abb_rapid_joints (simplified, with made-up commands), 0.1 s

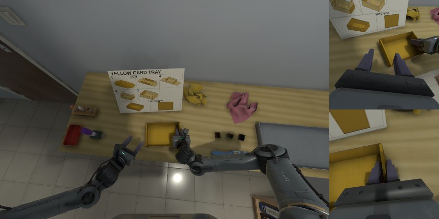R joints 38 31 -113 101 50 -66 -118, 386 -93 808, 70 1 -72, 2 -100 0, 19. L joints -6 61 -70 133 37 -33 -155, 307 153 926, 71 -35 -61, -45 -89 -1, 56. Torso joints 522. Base. Head 0 69. Camera 216 0 1630, 36 0 -93, 0 -100 0
T_ROB_R: MoveAbsJ [37.6,30.9,-113.4,101.3,50.2,-66.0,-117.7], v10, fine, tool0;
T_ROB_R: g_MoveTo 19.4;
T_ROB_L: MoveAbsJ [-5.5,61.3,-70.1,132.9,37.0,-33.2,-154.6], v10, fine, tool0;
T_ROB_L: g_MoveTo 56.3;
Set_torso [522.4];
Set_base [0.0,0.0,0.0];
Set_head [0.0,68.8];

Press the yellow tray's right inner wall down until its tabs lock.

T_ROB_R: MoveAbsJ [36.8,29.6,-114.7,97.9,51.1,-64.0,-116.5], v150, fine, tool0;
T_ROB_R: g_MoveTo 14.4;
T_ROB_L: MoveAbsJ [-5.7,61.6,-70.1,133.1,37.1,-33.2,-154.6], v20, fine, tool0;
Set_torso [521.3];
Set_base [0.0,0.1,0.0];
